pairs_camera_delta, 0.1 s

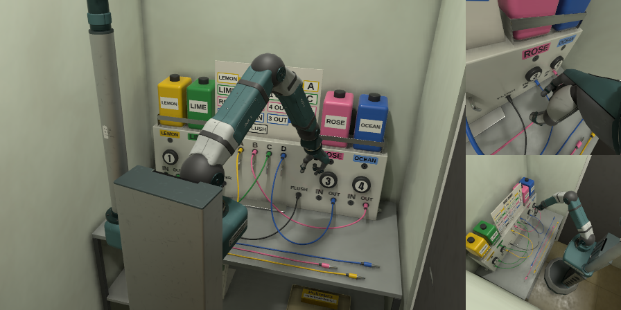R 292 62 1706, -33 67 66, 94 17 30, 27, tips 15 18 124, 15 76 126, 6 43 74. Base. Camera 1072, 1 -89 -45

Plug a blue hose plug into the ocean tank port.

position x=+31 y=+42 z=-29 rotation rx=-3.2 ry=-5.8 rz=-12.8 grip=-1 thumb thumb_x=-1 thumb_y=-1 thumb_z=-1 index index_x=+0 index_y=+0 index_z=+0 middle middle_x=+0 middle_y=+0 middle_z=+0 | base forward=+0 left=+0 turn_left=+0.0
